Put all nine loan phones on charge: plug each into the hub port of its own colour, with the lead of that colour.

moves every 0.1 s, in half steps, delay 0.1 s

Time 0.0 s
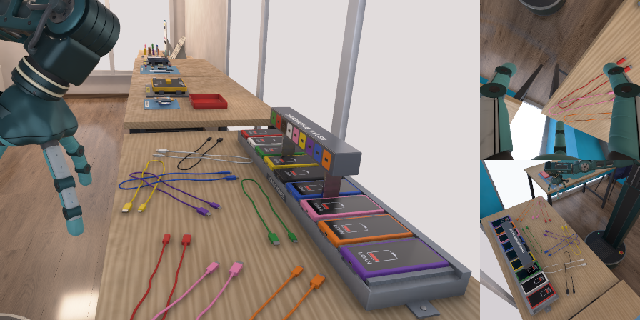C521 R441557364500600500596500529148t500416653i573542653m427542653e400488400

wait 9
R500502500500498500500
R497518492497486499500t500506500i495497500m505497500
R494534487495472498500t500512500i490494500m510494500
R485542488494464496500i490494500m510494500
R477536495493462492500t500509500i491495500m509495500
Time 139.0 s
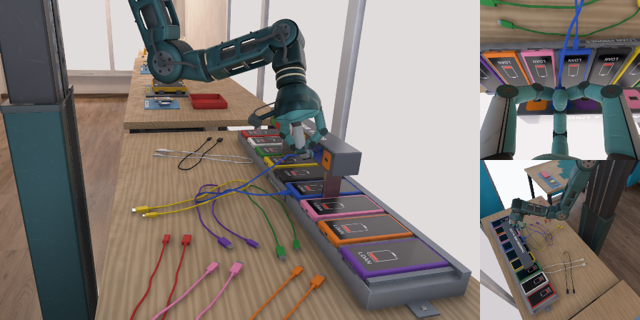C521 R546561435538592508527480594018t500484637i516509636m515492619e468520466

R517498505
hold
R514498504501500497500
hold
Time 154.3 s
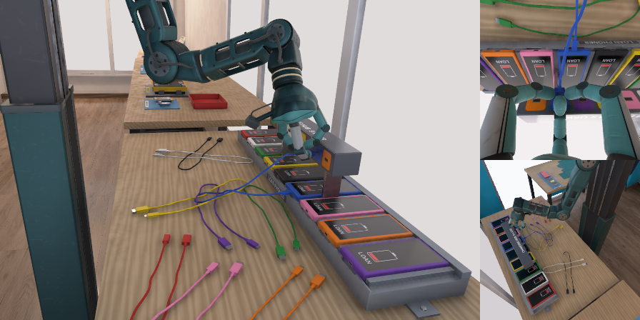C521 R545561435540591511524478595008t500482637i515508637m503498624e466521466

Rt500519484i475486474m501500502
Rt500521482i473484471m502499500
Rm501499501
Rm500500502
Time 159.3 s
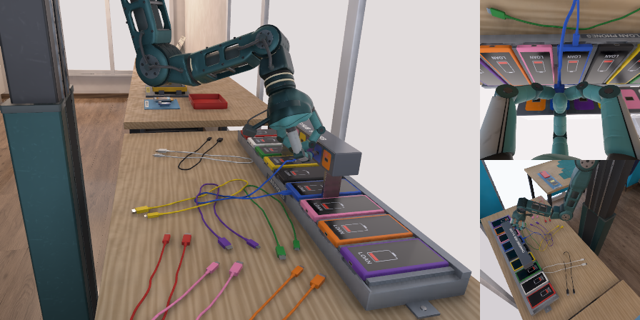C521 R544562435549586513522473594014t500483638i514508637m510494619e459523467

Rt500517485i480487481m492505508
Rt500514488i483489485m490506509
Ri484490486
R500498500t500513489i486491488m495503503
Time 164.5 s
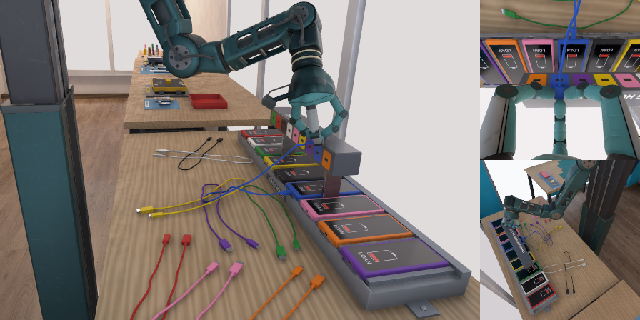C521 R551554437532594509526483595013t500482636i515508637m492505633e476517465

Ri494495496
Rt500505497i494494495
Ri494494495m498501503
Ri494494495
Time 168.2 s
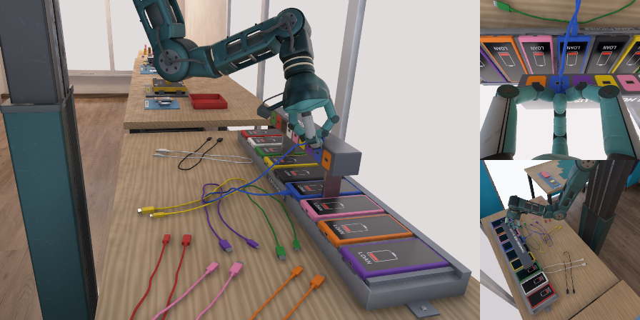C521 R550556437540591511524478595009t500485634i513507635m508495622e471519465

R500490500t500511493i484490487m492505507
R500490500t500509495i487492490m491505508
Rt500510494i485491488m494503505
Rt500512492i483490486m499500501
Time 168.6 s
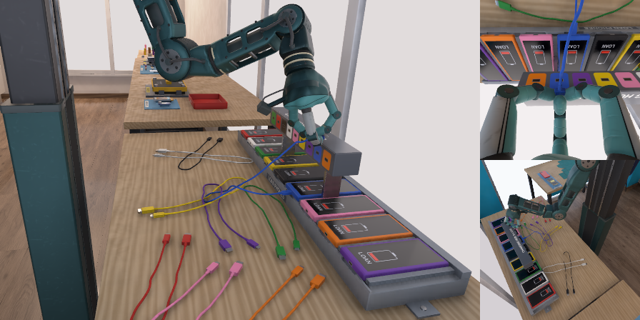C521 R550554437540591511524478595005t500484636i513507636m502499626e471519465

R500500500t500515489i481489482m503498497
Ri481489483
Rt500514490
Rt500513491i482490485m498501503
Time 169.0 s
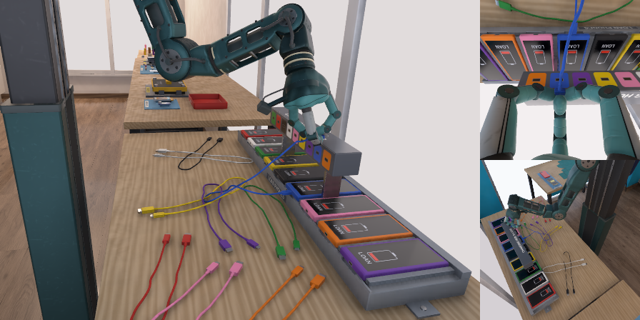C521 R550554437540591511524478595007t500485635i513507635m504497624e471519465

R500500500501500497500t500509495i487493490m493504507
R500500500502500493500t500507496i490494493m491505508
R497498499502500489500t500506496m491505507
R497498499504500486500t500506496i490495493m494503505
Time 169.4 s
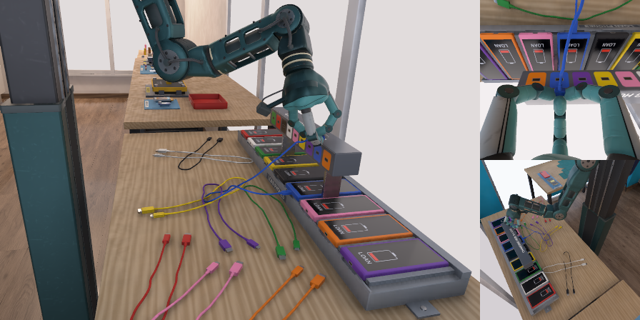C521 R550554437544589512523476594005t500484636i513508636m499501628e469519465

R497500499504500486500i490495493m497502503
R498500501502500489500t500506497i491496494
R498500501503500490500t500505497i492497494
Rt500504498i492497495
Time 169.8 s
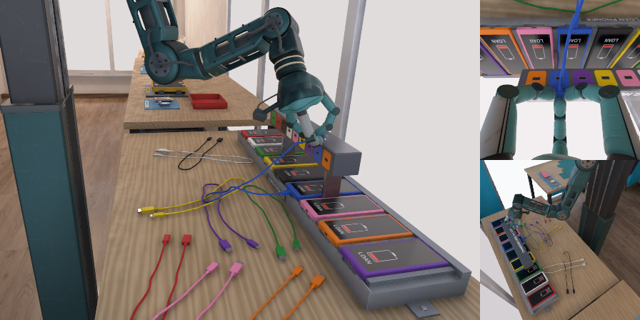C521 R550554437552584514520472594007t500484637i513508637m498501629e465521466

Ri493498496m498501502
Ri493498496
Rt500504498i494499496m499501501
R498500501498500501500i494499496
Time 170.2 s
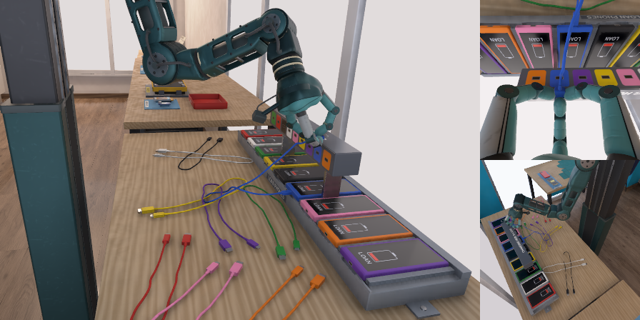C521 R550553437552584515520471594007t500483637i513508637m497502629e465521466

R491500499496498506500t500503498i494499497
R484500497493496511500i494499497
R477500495489494517500i494500497
R473502495486494522500i494500497
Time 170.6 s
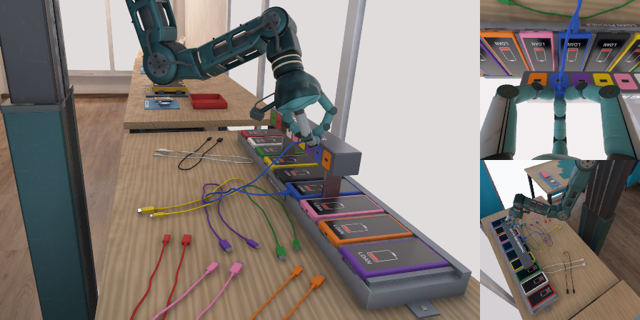C521 R547554436546588512520477595008t500483637i513508637m497502629e465521466

R483506495486496528500i494500497
R496510499490498531500i494500498
R503510501492500530500i494500498m499501501
R504510501495500527500i494500498
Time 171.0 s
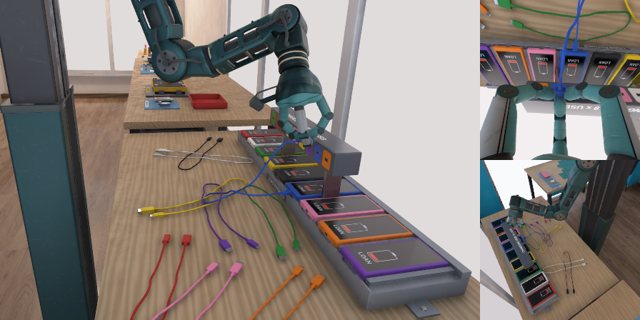C521 R544556435527596505521489597008t500483637i514508637m496502630e472519466

R504508501496500518500i496499497m494503505
R505504502498500511500
Ri495499497
Ri494499497m499500501
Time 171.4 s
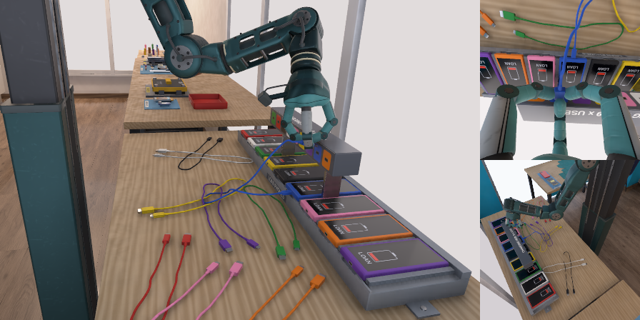C521 R545557436517598503522493597011t500483637i514508637m492504633e477516466

Rt500504498i493499496m501499499
Ri493499496m502499499
Ri493499496m502499499
Ri493499496
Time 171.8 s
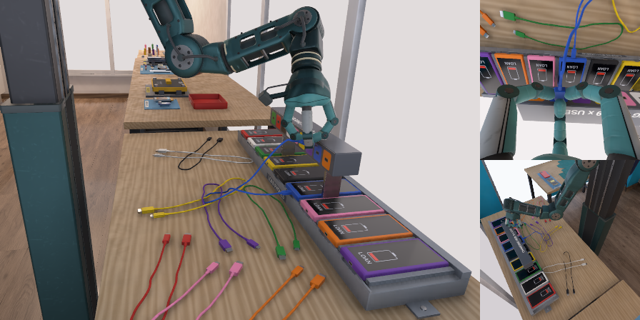C521 R545557436517598503522493597011t500483637i514508637m493504632e477516466

R502500499i493499496
R504500501i493499496
R508500499i493499496
R509500501i493499496
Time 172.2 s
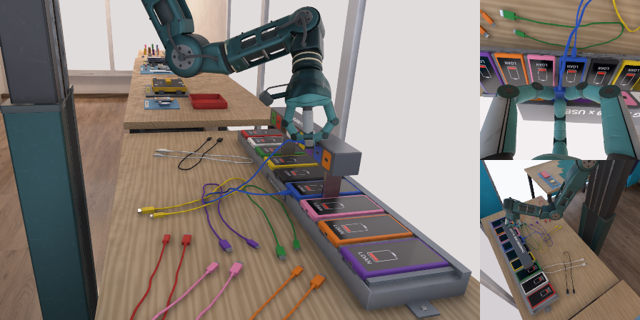C521 R546557435517598503522493597010t500483637i514508637m494504632e478516465

Ri493499496
R504496501i493499496m501500500
R506494500i492499495m501499499
R507492502t500505497i492498495m500500501
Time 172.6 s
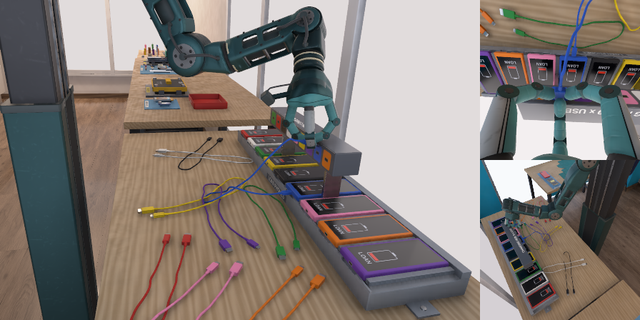C521 R546556435517599503522493597010t500483637i514508637m494503632e478516465

Ri491497495
R504494501i491497495
R504496501i491498495m501499499
Ri491498495
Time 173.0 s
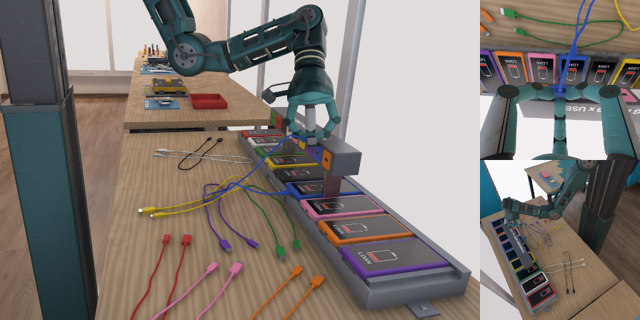C521 R546556436517599503522493597010t500483637i514508637m494503632e479516465

Ri491497495m500500499
Ri491497495m499500501
Ri491497495
Rt500507495i488496492m502499499
Rt500514490i479491483m510494491
R504498501t500521483i472487472m518490481
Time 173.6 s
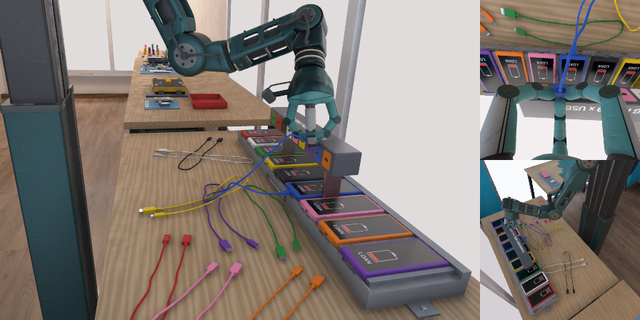C521 R546556436517599503522493597009t500483637i514508637m495503631e479515465

Rt500522483i472486471m516491485
Rt500523482i471486470m510494492
R507498502i471486471m502499503
Rt500522483i471486471m499501506
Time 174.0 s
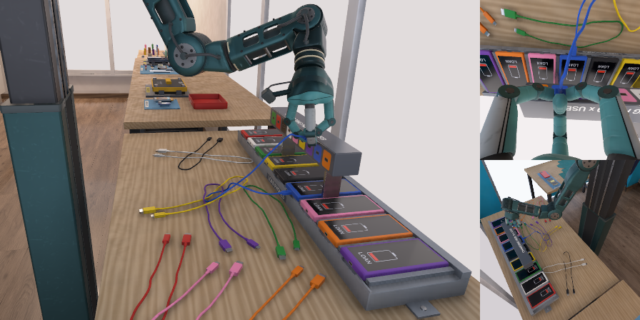C521 R546556435517599503522493597012t500485636i513507636m512493616e479515465

R505498502i471486471
R501498502i471486471m500500501
Ri470486471m501499499
Ri470486470m501499498
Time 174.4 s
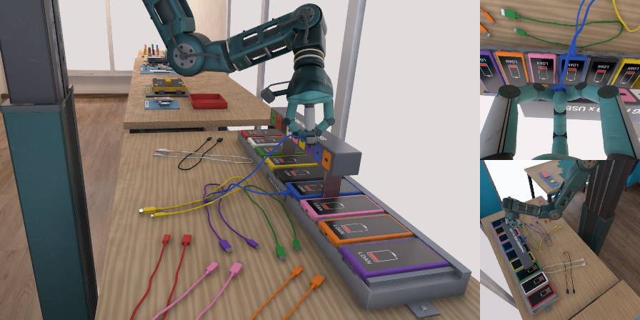C521 R546555435517598503522493597011t500486636i513507637m511494621e478516465

Ri470486470m500500499
Ri470486470
R502500499i470486470m499500501
Rt500519485i472487474m498501503
Rt500521483i470486470m500500501
R500500500i470486470
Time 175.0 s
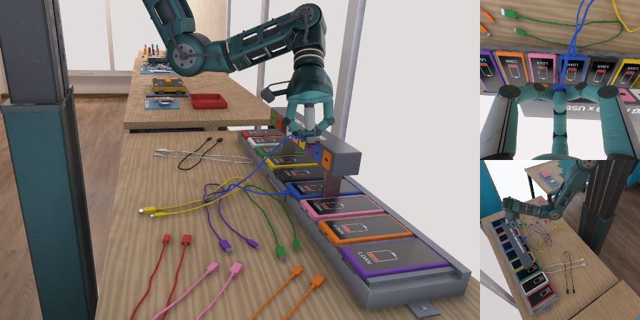C521 R546555436517598503522493597011t500486636i513507637m510494621e478516465

R490502497501500497500i470486470m501499498
R482506496502500493500t500520485i471487473m499500500
R482512496505500483500t500517488i475489478m496502504
R487516498508500474500t500513492i478491484m492505508
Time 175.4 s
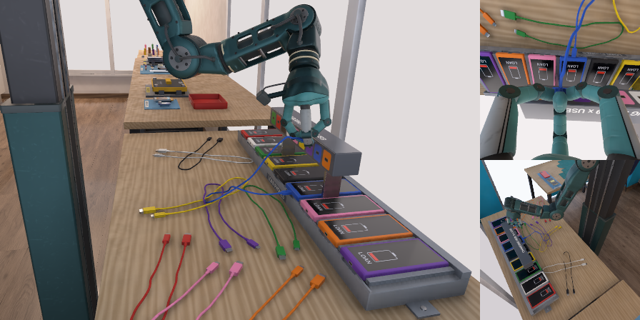C521 R544556435523597505521490597011t500486636i513507637m510494621e473518466

R490518497510500467500t500510494i482494488m490506509
R493518498509500465500t500512493i480493486m494503505
R493518498509500465500t500514490i478492482m501500498
R493518498510500469500t500516488i476491479m506497493
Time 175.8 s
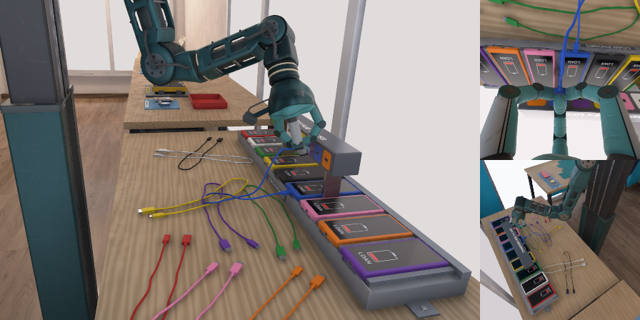C521 R543560435545588511518479596006t500485637i513507637m504498626e460522467

R496514499509500476500i476491479
R497510499504500482500t500515490i478491482m500500502
Rt500511493i482494487m493504508
Rt500510494i482494488m492505509
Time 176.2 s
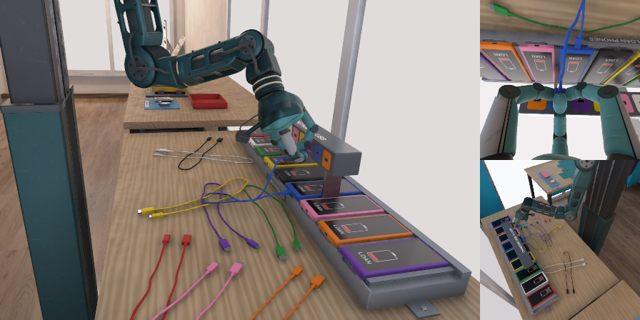C521 R542562435557581515514473595008t500485637i513507637m506496624e453524469

Ri482495487m495503504
R500500500t500513491i479493484m501499499
R501500502502502499500t500516488i476491479m506496493
R508502504501502497500i476491480
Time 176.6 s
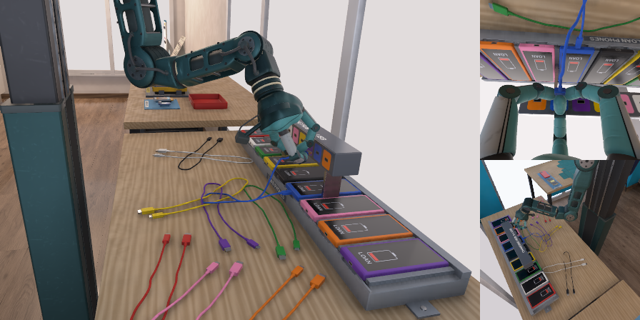C521 R543562435557581514515473595007t500485637i513507637m504497625e453524469

R515506505t500516489i476491480m502499499
R518506504t500512492i480493485m495503506
R516502503t500510494i482495488m492505509
R510500503i482495488m494504506
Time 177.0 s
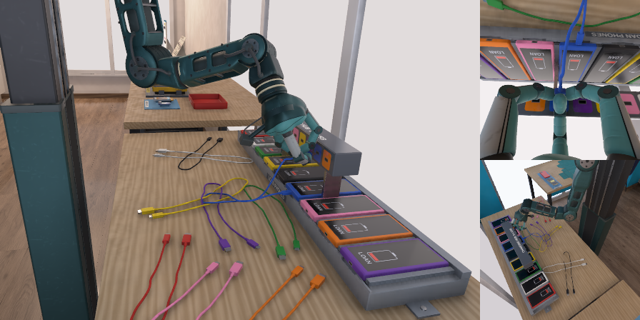C521 R546563435558580514515472595007t500485637i513507637m504498625e455523468

R503500501t500513492i479494485m501500500
Rt500515489i477492481m504498496
Rt500516489i476491480m505497495
Ri476491480
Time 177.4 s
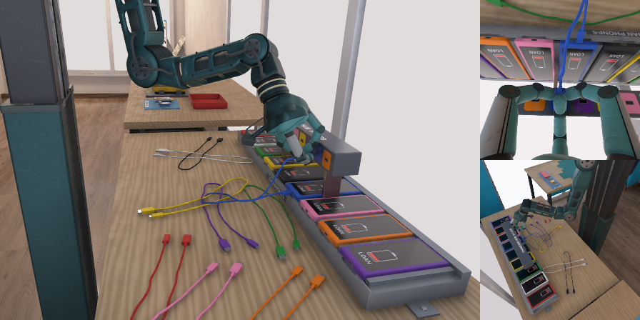C521 R546563436558580514515472595008t500485637i513507637m506496623e455523468

Rt500512492i480493485m497502504
R502500499t500510494i482495488m493504508
R504498501i482495488
R507498502501500497500t500512493i480495486m498501501
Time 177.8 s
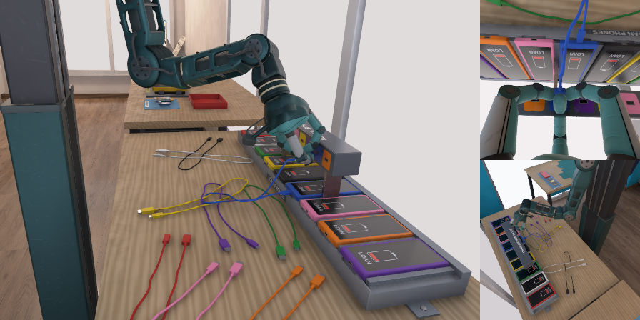C521 R546563436558580514515472595007t500485637i513507637m505497625e455523468

R510496503t500514490i478493483m501499498
R511494502501500497500t500516488i476491480m503498496
R513492502501500496500t500518486i473490476m505497495
R513492502500500494500t500520485i472488473m505497496
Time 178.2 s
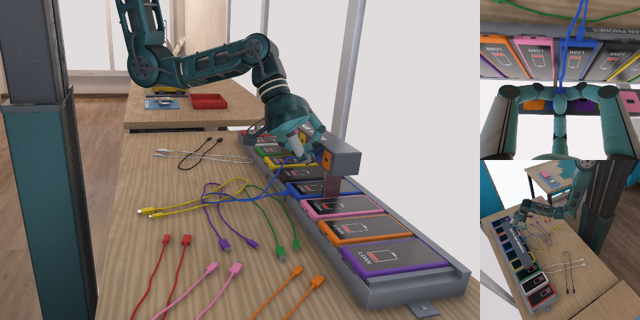C521 R547562436559579515515471595009t500485637i513508637m507496622e455523468

R513492502501500491500t500521483i470487470
Ri470487470
Ri470487469
R514490504i470487469m501499501
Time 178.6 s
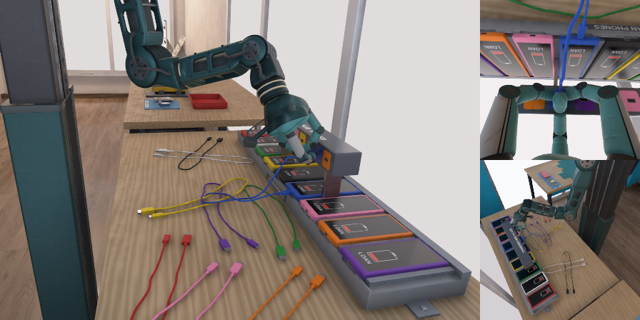C521 R547562436561578516514470594012t500485637i513508637m511494619e455523468

Ri470487469m500500501
Ri470487469
R511492502501500496500i470487469m499500502
R511490502i469487469
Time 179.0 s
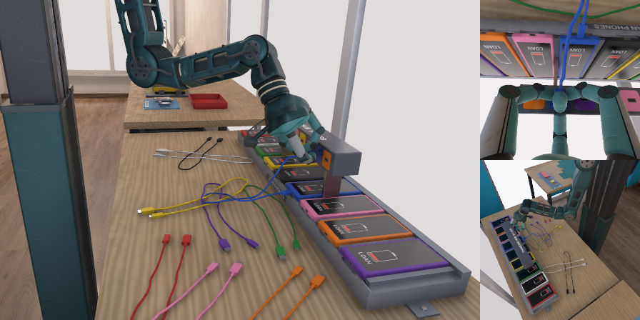C521 R548562436561578516514470594012t500485637i513508637m512493619e455523468

R516488503i469487468
R518486504t500521483i469487469
R521486505i469487469m499501503
R523484505500500494500i469487468
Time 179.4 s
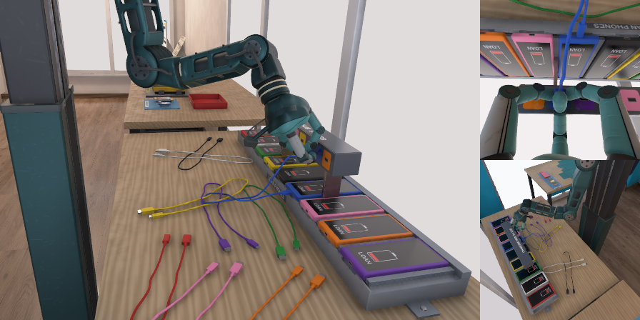C521 R548562436561578516514470594012t500485637i513508637m512493619e455523468

R525484504t500522481i471484470m499500502
R525484504499500492500
hold
hold
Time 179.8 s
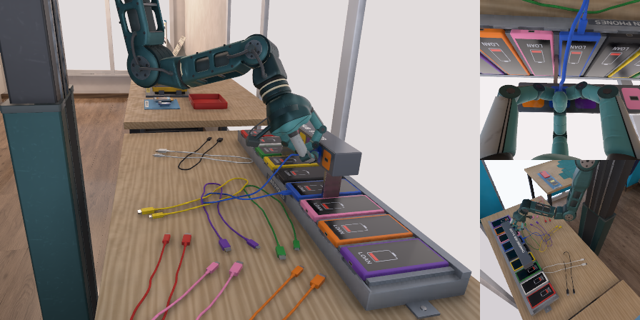C521 R549562436562577516514470594013t500485637i513508638m512493619e455523468

R516490503t500518486i476486478
R514494504t500506496i490494494m500500501
R514494504500500494500t500499500i500500501m499500500
R511496502502500493500t500499500i501500500m499501500
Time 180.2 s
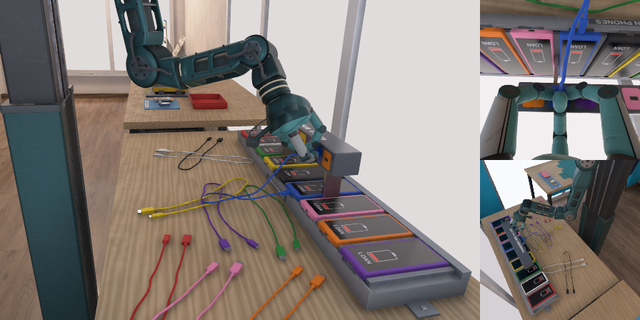C521 R549561436563576516513469594014t500484637i514508638m512493619e455523468

R509498501502500493500t500499500i501501500m498501501
R502500499t500498499i501501499m496502502
R497500499501500496500t500495499i504502499m489506507
R491500499502498495500t500490499i508505498m473515514
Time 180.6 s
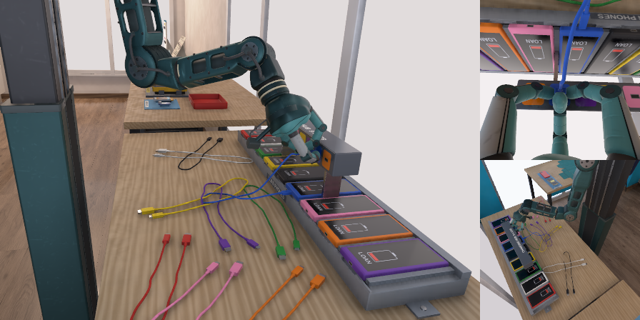C521 R549561436566573516512468594016t500481637i516509638m510494618e453524469

R487498498t500494500m465520518
R484494497499500498500t500499500i503502499m462522518
R482492496t500503500i498499500m474515512
R477486495499500504500m489507506
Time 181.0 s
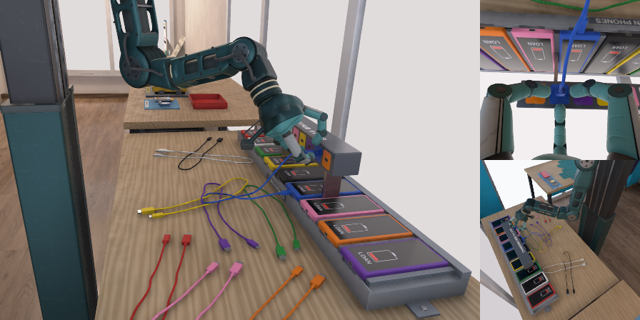C521 R545560435567572517511468594035t500477637i522513637m475514636e450524470

R474480492498500507500m499501503
R470476493497500510500m508495499
R470476493499500509500m509495498
R475478494
